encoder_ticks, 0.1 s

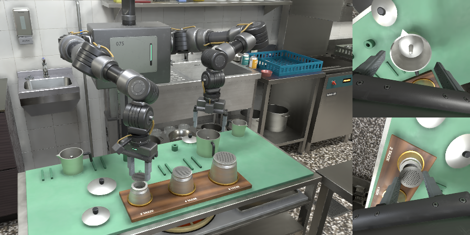R joints 98 -1 -124 45 -71 29 7, 668 -130 129, 0 0 -100, -75 -66 0, 50. L joints 106 35 -113 122 -71 3 137, 447 237 142, 0 -1 -100, 62 79 0, 110. Torso joints 838. Base. Camera 1505 -353 727, -84 35 -41, 37 93 3
3160,2036,640,2556,1245,2381,2131,50,3253,2441,757,3437,1242,2087,3609,110,838,0,0,2048

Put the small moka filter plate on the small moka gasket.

3161,2038,642,2559,1245,2380,2131,44,3252,2441,757,3434,1242,2088,3606,110,838,0,0,2047
